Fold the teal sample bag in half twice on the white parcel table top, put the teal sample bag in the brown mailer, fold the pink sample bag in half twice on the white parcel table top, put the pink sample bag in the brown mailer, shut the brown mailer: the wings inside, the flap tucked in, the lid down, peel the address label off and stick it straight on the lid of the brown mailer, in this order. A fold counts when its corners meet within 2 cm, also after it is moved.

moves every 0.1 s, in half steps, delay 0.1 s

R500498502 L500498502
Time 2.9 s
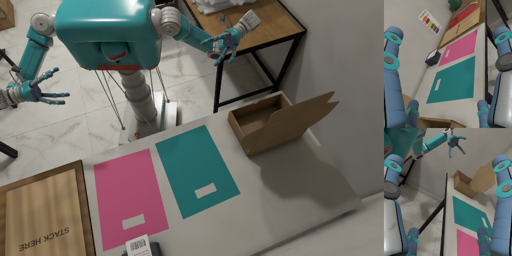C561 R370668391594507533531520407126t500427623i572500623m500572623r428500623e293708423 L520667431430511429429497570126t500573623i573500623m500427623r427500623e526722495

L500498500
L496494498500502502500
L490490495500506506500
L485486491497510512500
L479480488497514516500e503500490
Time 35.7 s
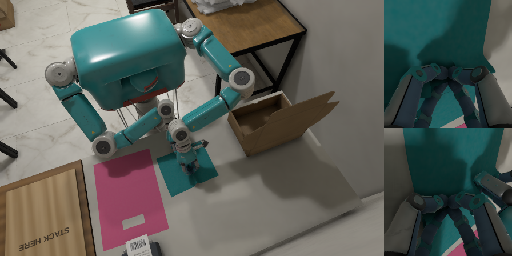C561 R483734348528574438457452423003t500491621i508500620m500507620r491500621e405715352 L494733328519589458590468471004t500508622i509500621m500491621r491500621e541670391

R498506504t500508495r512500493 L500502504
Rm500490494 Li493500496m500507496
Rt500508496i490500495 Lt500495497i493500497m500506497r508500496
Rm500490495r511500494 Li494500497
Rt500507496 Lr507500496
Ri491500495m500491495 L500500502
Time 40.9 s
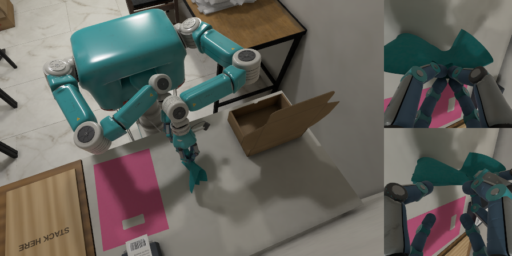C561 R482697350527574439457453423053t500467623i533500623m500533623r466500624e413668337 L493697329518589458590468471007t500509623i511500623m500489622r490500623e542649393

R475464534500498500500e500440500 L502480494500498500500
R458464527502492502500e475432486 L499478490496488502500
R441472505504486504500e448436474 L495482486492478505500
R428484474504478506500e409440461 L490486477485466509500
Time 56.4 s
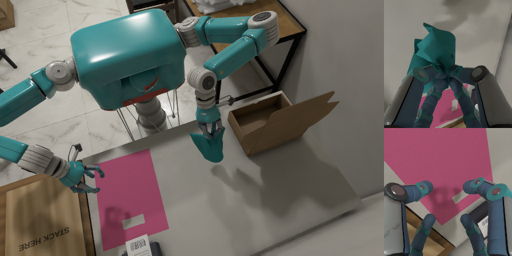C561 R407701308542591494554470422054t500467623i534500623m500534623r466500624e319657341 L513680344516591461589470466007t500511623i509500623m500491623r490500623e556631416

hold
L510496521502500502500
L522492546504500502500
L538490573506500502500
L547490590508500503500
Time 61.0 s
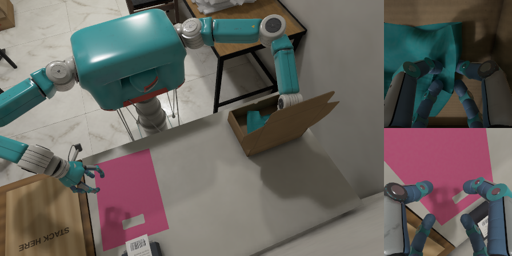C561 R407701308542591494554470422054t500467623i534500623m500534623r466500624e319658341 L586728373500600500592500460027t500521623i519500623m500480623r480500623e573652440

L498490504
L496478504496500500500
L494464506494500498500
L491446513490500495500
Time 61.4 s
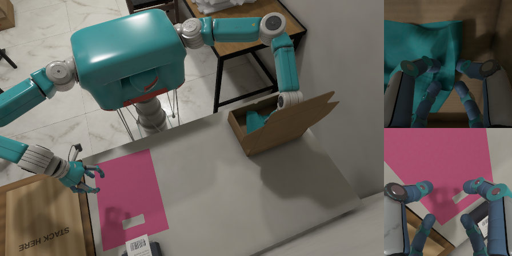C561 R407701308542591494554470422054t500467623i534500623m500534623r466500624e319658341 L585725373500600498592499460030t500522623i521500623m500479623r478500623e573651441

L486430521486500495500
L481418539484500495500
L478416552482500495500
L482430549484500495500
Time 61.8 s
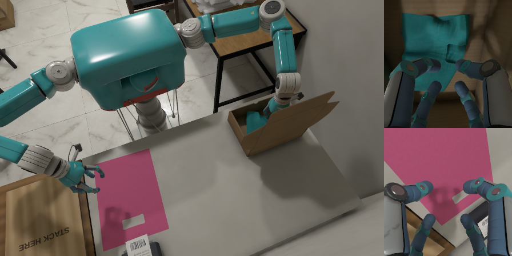C561 R407701308542591494554470422054t500467623i534500623m500534623r466500624e320658341 L582709379505599488591491460030t500522623i521500623m500478623r478500623e573645454

L485450537488500495500
L492472519
hold
hold
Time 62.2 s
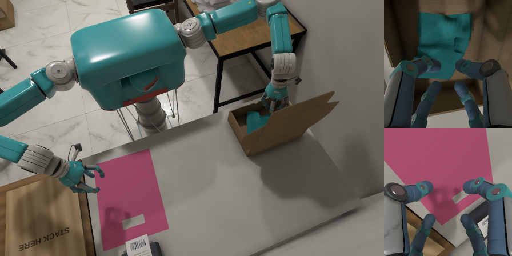C561 R407701308542591494554470422054t500467623i534500623m500534623r466500624e320658341 L579700386508598481591485461030t500522623i521500623m500478623r478500623e571642467

hold
R500498500t500497500i503500500m500503500r497500500 L478496494500494502500t500504500i504500500m500496500r496500500
L453494486502488506500t500512500i513500500m500488500r488500500
L428492474505480508500t500514500i515500500m500485500r485500500e503492462
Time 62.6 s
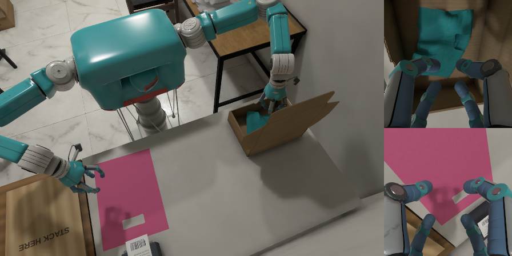C561 R407701308542591494554470422056t500465623i535500623m500535623r465500624e320658341 L576700385507598481592487464034t500524623i523500623m500477623r477500623e571642467

R498498502 L408492467507472513500e502490444
L399492462505470512500m500494500r494500500e501490438
L399494464505470512500e497492434
L399492464507470513500e494492429
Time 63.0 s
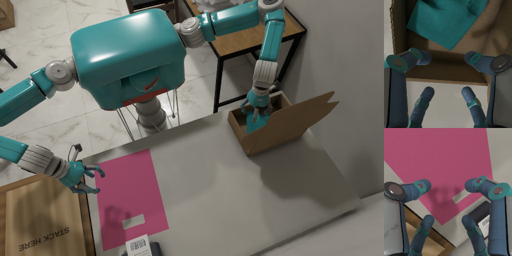C561 R407701308542591494554470422059t500464623i536500623m500536623r463500624e319657341 L556699377502599486598496483059t500536623i536500623m500464623r464500623e571640456

L399492464507470515500e490492427
R500496500500498500500 L401492462505470514500e484490424
L403494462505468512500
R500500498500496500500 L403496458505468512500
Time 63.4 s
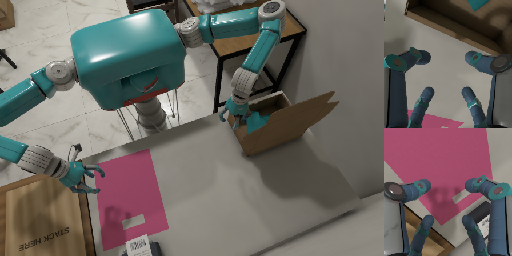C561 R407701308542591495555470422059t500464623i536500623m500536623r463500624e320658341 L534698368494599491600507506059t500536623i537500623m500464623r464500623e569638440

R502500496500494500500 L401498456507470513500
R502502496500490500500 L405500454507472513500e464498419
R502502494500488498500 L405502452505470514500e460496425
R503502492500488498500 L406504448503470512500e456500426
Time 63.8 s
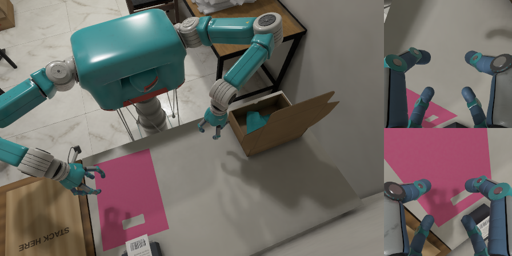C561 R408702307542591497560470425059t500464623i536500623m500536623r463500624e320658340 L512698358486599494595515528059t500536623i537500623m500464623r464500623e562637422

R505504492500486500500 L408506449505472512500e452508426
R505504492500486500500 L408506449505472512500e447508430
R505504492500486500500 L408506449505470512500e443510433
R503504492498486500500 L406506448505470512500e437508437
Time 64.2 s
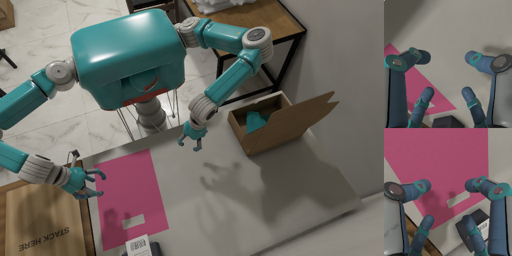C561 R409703305543590502567470432059t500464623i536500623m500536623r463500624e322660339 L491700346478597494584522549059t500536623i537500623m500464623r464500623e551638405

R503504492498486500500 L406506446505472512500
R503502490500486500500 L408504449505472512500
R505504490500486500500 L408506449505470512500
R505504492500486500500 L408506449505470514500e425516454
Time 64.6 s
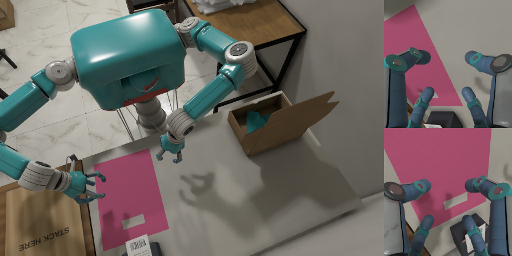C561 R409704303542590506574470440059t500464623i536500623m500536623r463500624e325662337 L470702334470595493569527568059t500536623i537500623m500464623r464500623e537641392

R503504492500486502500 L408506449505472512500
R503504492500486502500 L410506449503472512500
R505506492500486500500 L416510451503474512500
R502516494498488500500 L437518455503478508500
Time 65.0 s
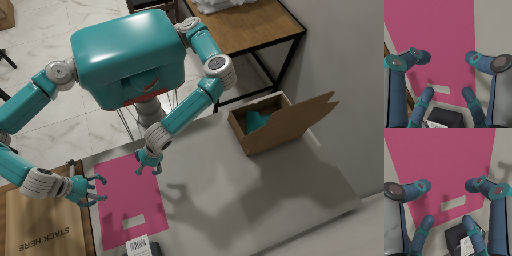C561 R410706300541591511580471448059t500464623i536500623m500536623r463500624e328664335 L450704322463592490549529582059t500536623i537500623m500464623r464500623e519645382

R502526496498492500500 L459526461502484506500
R502536498 L487536467500490504500
R500542500 L508542473e483534493
R500536500500500500500 L514536479e488528495
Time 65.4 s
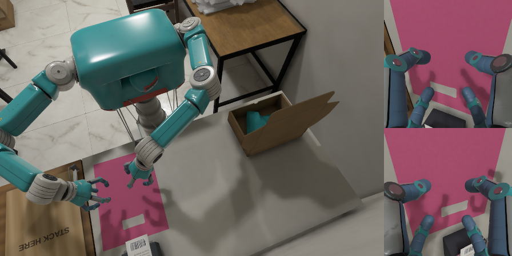C561 R411715299540591513583470452059t500464623i536500623m500536623r463500624e330669334 L444712313460591487539529587059t500536623i537500623m500464623r464500623e507655378

R500526502 L511526487e494522498
R498512502 L506512494e498510500
L502502500
hold
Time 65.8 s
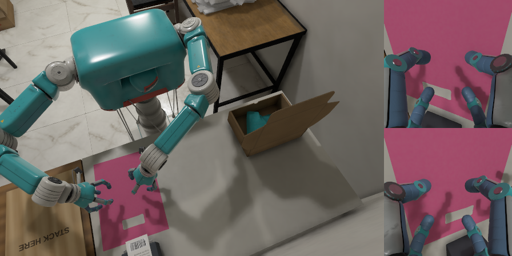C561 R411719299540591513583470452059t500464623i536500623m500536623r463500624e330670334 L446716310460591487539530587059t500536623i537500623m500464623r464500623e506658378

R500498502
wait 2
R498512502 L502512500
R496530504 L504528500
R496546504 L504544498500500502500
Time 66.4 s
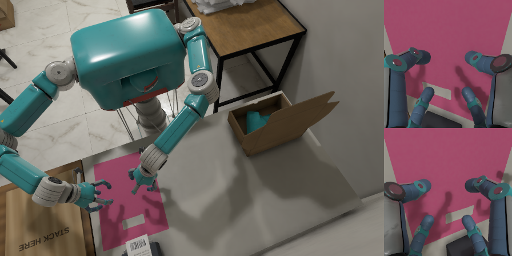C561 R410721300540591513583470452059t500464623i536500623m500536623r463500624e330672334 L446719310460591487539530587059t500536623i537500623m500464623r464500623e506660377

R496552504500498500500e500518502 L504550498
R498544504 L502542500500498500500
R498528502 L500528500
R498516502 L500516502
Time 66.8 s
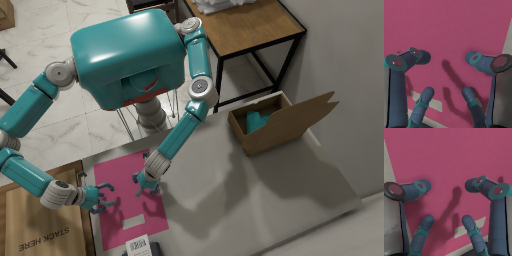C561 R410731300540591513583470453059t500464623i536500623m500536623r463500624e330675334 L447728310460591487538530587059t500536623i537500623m500464623r464500623e505665377

R500508502 L500510502
Rt500499500 Lt500501500
Lr499500500
Rt500498501r499500500 Lt500502500
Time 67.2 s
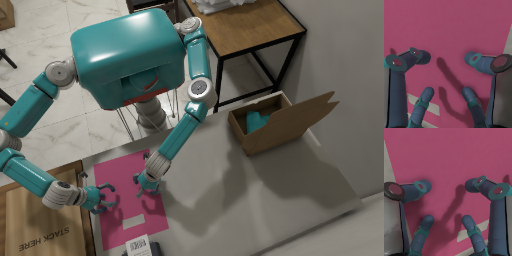C561 R410732300540591513583470453059t500464623i536500623m500536623r464500623e330676334 L447730310460591486538530587058t500535623i537500623m500464623r464500623e505667377

hold
Rt500503501i496500500m500496500r504500500 Lt500497501i496500500m500504500r503500501
R500506500t500511501i488500500m500488500r512500500 L502506502t500489501i488500500m500512500r511500501
R498506500t500511500i488500500m500488500r512500500 Lm500512500r511500500
R498506500t500512500i488500500m500488500r512500500 L502504502t500488500i488500500m500512500r512500500
R496504500t500512500i487500500m500488500r512500500 L504504502t500488500i488500500m500512500r512500500
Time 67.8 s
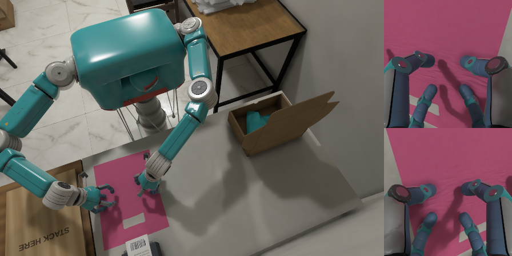C561 R409733300539591513583471453041t500474623i528500623m500528623r472500623e330676334 L447730310460591486538530588041t500527623i529500623m500472623r472500623e505667377

R496502500t500511501i487500500m500487500r512500500 L504502502t500488500i488500500m500513500r512500500
R496502500t500504498i491500496m500491496r508500497 L504502502t500495500i489500500m500508500r510500500
R494500500t500516491i475500485m500475485r525500486 L504500502t500496500i494500500m500506500r505500500
R494500500t500525483i465500473m500465473r535500473 L504500504t500496498i494500497m500507497r506500497
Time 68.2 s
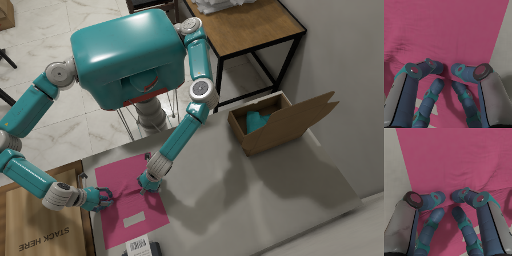C561 R409734300540591513583470453013t500487622i513500621m500513621r487500622e329676335 L448731310460591487538530587014t500513623i515500624m500485624r486500623e506667378

R496498500t500517490i477500485m500477485r523500484 L504500504t500489495i485500491m500517491r514500492
R496498502t500509496i486500493m500487493r513500493 L504498502
R494500500t500507496i489500494m500490494r511500494 L504498502t500494497i492500496m500509495r508500496
R494500500t500507496i490500494m500491494r510500494 L504498502t500495498m500508496
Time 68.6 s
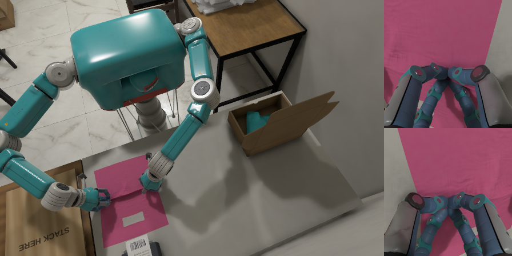C561 R408734299540591513583470453002t500492620i507500619m500507619r492500619e329676335 L449732311460591487538530587004t500509621i509500621m500492621r491500621e507667378

R494498500t500506497i491500495m500492495r510500495 L506500502i494500497m500507496r507500497
R494500500m500493496r509500495 L506500502t500496498r506500497
R494500500m500492496 L506500502
R494500500t500508496i489500494m500490495r512500494 L506502502t500495498i493500497r507500497
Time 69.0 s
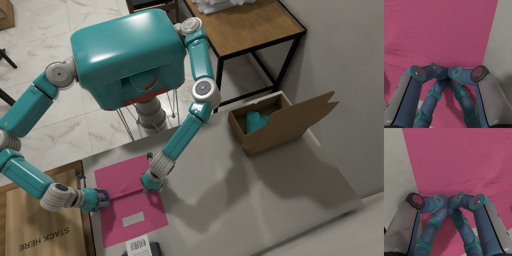C561 R407735299540591513583470453003t500491621i507500620m500507619r492500620e328677335 L450732311460591486538530587004t500509622i509500621m500491621r491500621e508667378

R492502499t500509495i487500492m500488493r513500492 L506502502m500508496
R492502497t500510494i486500491m500487492r514500491 L508502505t500495497i492500496r508500496
R492502497i485500491m500486491r515500491 Lm500509495
Rt500511494 L508504503t500495498i494500497m500508496r507500497
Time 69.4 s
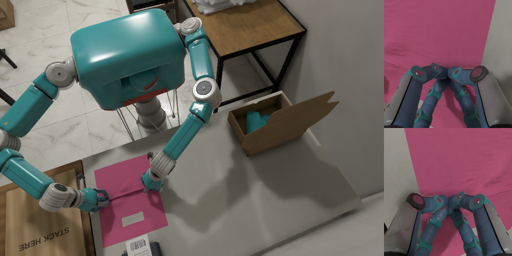C561 R406735299541590513583470453002t500491621i507500620m500507620r492500620e328677336 L450732311460590486538530587004t500508622i509500621m500491622r491500621e509667378

Rt500510494i486500491 Lt500496498i495500497m500507496r505500497
Rt500509495i487500492m500488492r513500492 Lm500507497
Ri488500493m500488493r512500493 Lt500497499i496500498m500506498r505500498
Rt500508495m500489493 Lr504500498
Rt500508496i489500494m500490494r511500494 Lt500498499m500505497
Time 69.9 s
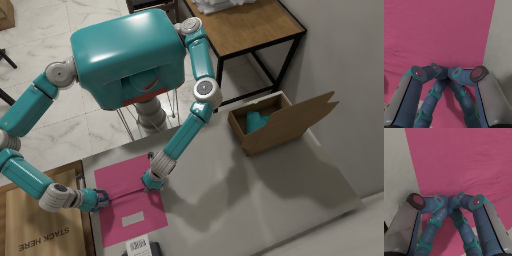C561 R406735299541590513583470453002t500491621i507500620m500507620r492500620e328677336 L451732311459590486538530587004t500508622i509500621m500491622r491500621e510667378

Li497500499m500505498r504500499
Rt500507496i490500494r510500494 L506502500
R494496500m500491495 L504496500t500494498i492500496m500510495r509500496
R496484500t500506497i491500495m500492496r509500495 L504486500t500491495i486500492m500515491r514500492e500484500
R502462500 L506464500i487500492
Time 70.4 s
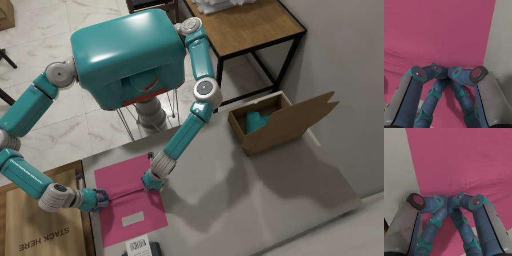C561 R406734299540591514583470453002t500491621i507500621m500507620r492500620e328677336 L451732311460590487538530587004t500508622i509500622m500491623r491500622e510667378

R506442502i492500496m500493496r509500496 L508442501t500492495i489500494m500513492r512500493
R514426503t500506497m500493496r508500496 L516424501t500493496i490500495m500511494r511500494
R520412502i493500497m500494497 L522412500i491500495r510500494
R528408500500498500500t500505498i494500497m500495498r506500497 L530408498m500510494
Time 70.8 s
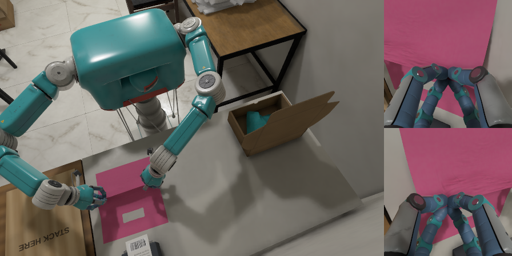C561 R409719299540591513583470453003t500491622i507500621m500507620r492500621e329670334 L454716311460591486538530587003t500508622i508500621m500492622r491500622e513658379

R534410501t500504498i495500498m500496498e515484493 L536410501500498500500t500494497i492500495r510500495e523448512
R544418499500498500500i496500498m500497498r505500498e538466479 L544420501i492500496r509500495e527452512
R554428498t500503499i498500499m500498499r503500499 L554428500500498500500t500495498i494500497m500508496r508500496
R566434497500498500500t500502499i499500499m500500501r502500499 L566436501500496500500t500496498i495500498m500507497r506500497
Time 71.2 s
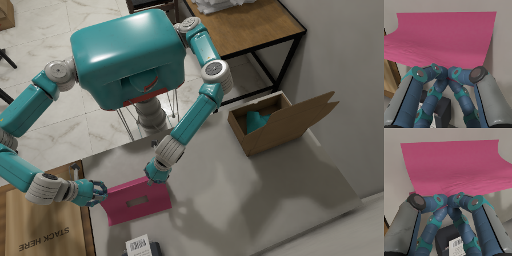C561 R419701298540591514584470454003t500490622i507500621m500507621r491500622e338663330 L463699311460590486537530588003t500508622i508500621m500492622r491500622e519648382

R574444498500496500500i500500499m500501501r501500500 L574444500t500498499i498500499m500503498r503500498
R581454496t500501499i501500500r501500500 L578454500500498500500m500504498
R585462497500496500500t500501500i501500501m500501500r500500501 L582462501502496500500
R587472497 L584474501e533490519
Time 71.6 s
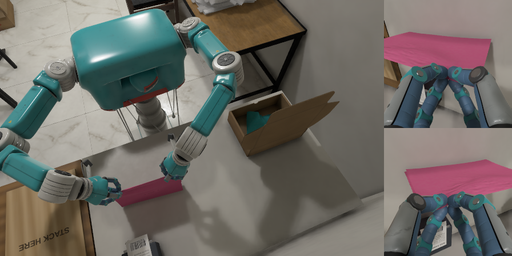C561 R434692297539591515585470456005t500490622i508500621m500508622r491500622e350661326 L478690311460590485535530589004t500508622i509500622m500491623r490500622e526645385

R589482497498496500500m500501501 L586484499500498500500
R591494497 L588492499500496498500r504500499
R593500495500496500500 L590500501500496498500
R577502496 L572504502500496500500
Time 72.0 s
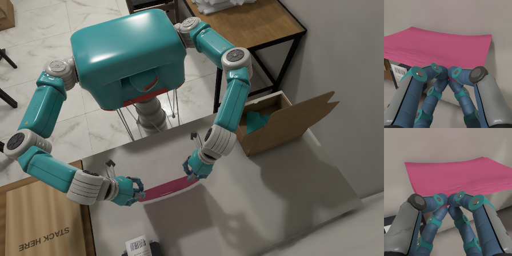C561 R457690296539591517586471459006t500490623i509500622m500510623r490500623e376658324 L500687311461591484533530590004t500509622i509500622m500491623r490500622e535645390

R552502500 L550502502
R526500500498500498500 L526498500
hold
hold
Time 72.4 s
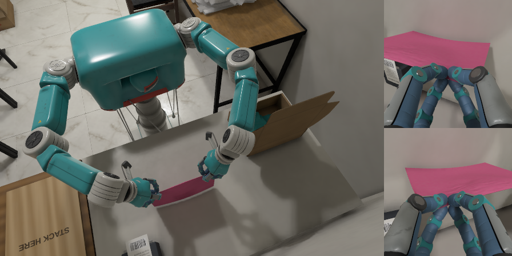C561 R464691295539591516586470459006t500490623i509500622m500510623r490500623e384658325 L508688311461591484532530590004t500509623i509500622m500491623r490500623e537646391

hold
hold
hold
hold
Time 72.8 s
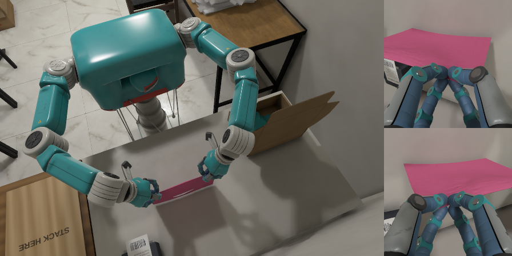C561 R464691295539591516586470459006t500490623i509500622m500510623r490500623e384658325 L508688310461591484532530590004t500509623i509500622m500491623r490500623e537646390

hold
hold
hold
hold
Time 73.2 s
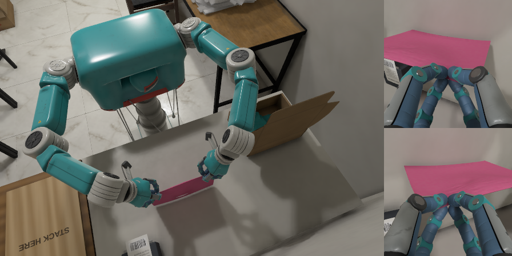C561 R464691295539591516586470459006t500490623i509500622m500510623r490500623e384658325 L508688310461591484532530590004t500509623i509500622m500491623r490500623e537646390

hold
hold
hold
hold
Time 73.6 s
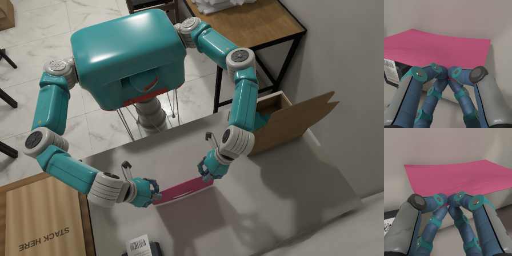C561 R464691295539591516586470459006t500490623i509500622m500510623r490500623e384658325 L508688310461591484532530590004t500509623i509500622m500491623r490500623e537646390

hold
R497508508496500498500 L497510508494500498500
R495524516490500497500e464512493 L495524518490500495500e534494525
R488538527484500495500e446520492 L490536529484500495500
R483544539481500490500e432528493 L483542541479500492500
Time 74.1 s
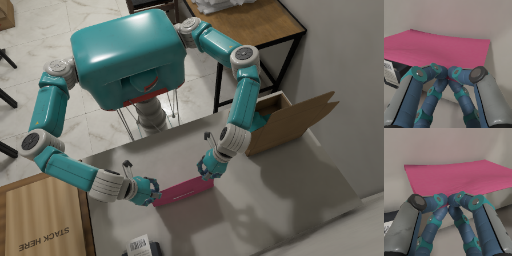C561 R463695297541591512586467461006t500490623i509500622m500510623r490500623e380659324 L507692312463591479532533589004t500509623i509500622m500491623r490500623e541646393

R478540550479500490500e428526496 L478540554479500492500
R473532560479500490500e428514500 L475530560479502492500
R473530562479498490500e438514503 L473528564479502492500
R475532562481498492500 L473532564481500492500
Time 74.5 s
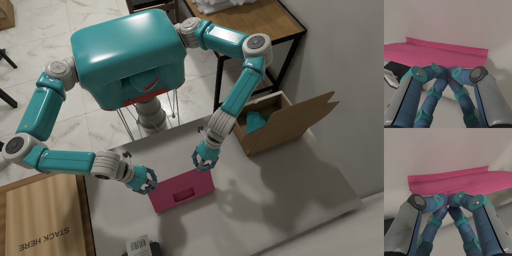C561 R459704308547588497583454467006t500490623i509500622m500510623r490500623e365664323 L503701323469588464535546582004t500509623i509500622m500491623r491500623e552643404

R475536558481500492500 L475536560481500492500
R475540556481500492500 L475538558481502492500
R475542556483500493500 L475538558483502493500
R477542556483500493500 L475540556483500493500
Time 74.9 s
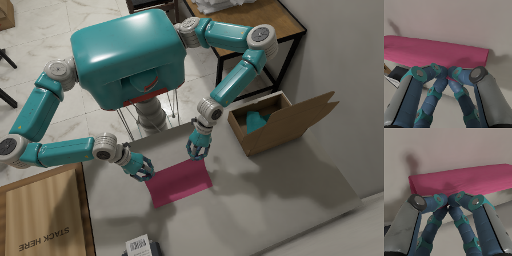C561 R453712320552584484580445475006t500490623i509500622m500510623r490500623e354668325 L497709336475583451538555574004t500509623i509500622m500491623r491500623e557640410

R478544552483498493500 L478542554485500493500
R478546550485498493500 L478544552484500495500
R480546551486500495500 L478544548484500495500
R482544549486500495500 L478542546484500495500
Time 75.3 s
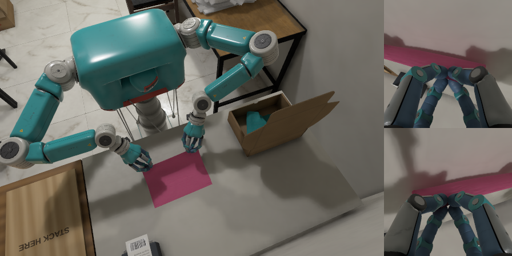C561 R449723331557578474577438483006t500490623i509500622m500510623r490500623e349676327 L492720347479578442541561567004t500509623i509500622m500491623r491500623e560647412

R485536537490500495500 L483532537488500497500e506548494
R488524525492500497500e496522506 L488520525492500497500e500532496
R493510513e498512504 L493510513e500518498
Re500508504 L498500506498500500500e500506500
